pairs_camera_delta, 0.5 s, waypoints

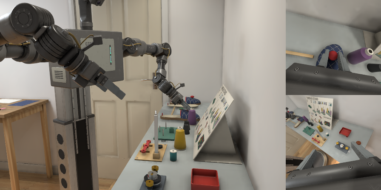R -94 -13 736, 64 57 52, 51 19 -84, 110. L 299 86 1600, 74 68 -4, -23 19 -95, 28. Base. Camera 464, -3 -98 -18

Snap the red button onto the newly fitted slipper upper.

R: position x=+0 y=+0 z=+0 | L: position x=-1 y=+6 z=+1 grip=-11
